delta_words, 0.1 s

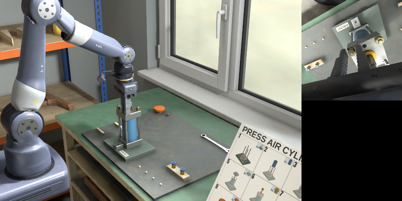R -106 631 1344, 0 100 0, -43 0 90, 20. Base. Camera 826, -1 40 92, 100 2 0

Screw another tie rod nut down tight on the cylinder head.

R left 1 up 1 ccw 29 B500500500
